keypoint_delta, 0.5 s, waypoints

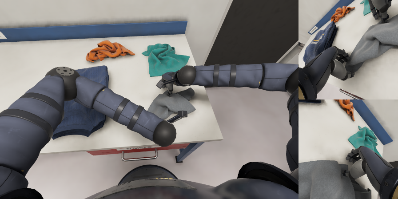R 90 572 428, 1 100 -3, -37 3 93, 36, tips 14 21 124, 21 73 125, 4 72 125, -13 73 122, -28 75 110. L -12 575 234, -3 100 4, 58 5 -81, 42, tips 15 -19 124, 21 -76 126, 4 -75 126, -12 -76 122, -28 -78 110. Base. Head -6 57. Camera 1392, 0 84 54, 100 0 0

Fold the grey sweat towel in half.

R501504498497499508504499491t501509499i500495500m500497500r500494500l500494500 L500504501482498524516501477t502477495i499512497m500508498r500506500l500507500 B500500500
